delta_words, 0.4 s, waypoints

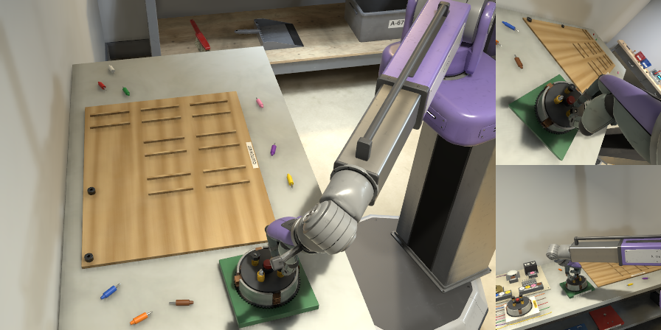R 64 896 720, 1 100 0, -48 0 88, 1, tips 15 32 122, 17 62 122, 7 33 70, -8 28 65, -17 31 56. Base. Camera 1847, 0 67 74, 100 0 0

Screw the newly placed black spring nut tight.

R right 1 up 3 ccw 56 open 11t501494500i499507500m499502512r500502510l500500510 B500500500
